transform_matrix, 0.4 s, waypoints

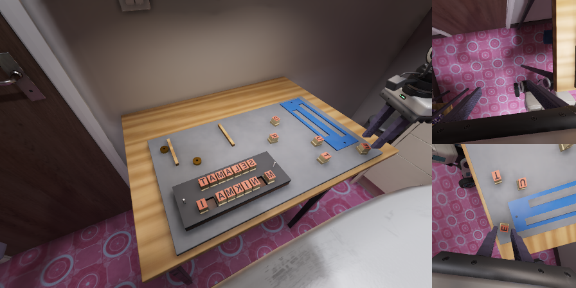R 279 -644 72, 0 0 -100, 89 -45 0, 38. L 350 330 140, 0 0 -100, 1 -100 0, 128. Base. Head -25 47. Camera 142 -34 461, 62 -29 -73, -42 -91 0
right matrix: 0.446 0.895 -0.001 0.279 0.895 -0.446 -0.001 -0.644 -0.002 0.000 -1.000 0.072; gripper: 0.038
left matrix: 1.000 0.005 -0.002 0.350 0.005 -1.000 -0.001 0.330 -0.002 0.001 -1.000 0.140; gripper: 0.128
base: 0.000 0.000 0.000
head: -0.438 0.820

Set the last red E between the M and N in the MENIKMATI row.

right matrix: 0.439 0.899 0.000 0.280 0.899 -0.439 -0.001 -0.644 -0.001 0.000 -1.000 0.040
head: -0.436 0.820
